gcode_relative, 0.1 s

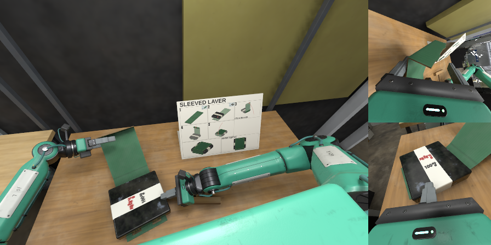R 352 3 57, 11 85 -52, 99 -13 0, 0. L 604 191 166, 29 -88 -38, -45 -47 75, 100. Base. Camera 130 -20 737, 65 -17 -74, -26 -97 0

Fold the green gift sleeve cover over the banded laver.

T1 G91 G1 X0.0 Y0.0 Z0.0 A0.0 B0.0 C0.0 S0.2
T2 G91 G1 X-17.4 Y-3.8 Z11.7 A1.4 B-3.2 C-2.0 S99.5
